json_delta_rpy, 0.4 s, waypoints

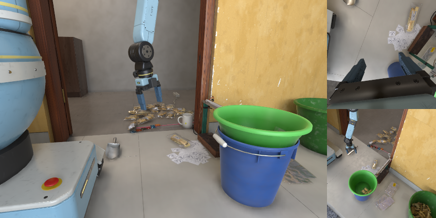R 570 233 339, 19 4 -98, 77 62 17, 94. Camera 494 -542 534, 16 95 -28, 99 -17 0

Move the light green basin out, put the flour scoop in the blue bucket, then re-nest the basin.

{"arm": {"position": {"x": 96.4, "y": -54.9, "z": 16.6}, "rotation": {"roll": 8.8, "pitch": -10.8, "yaw": -26.9}}}
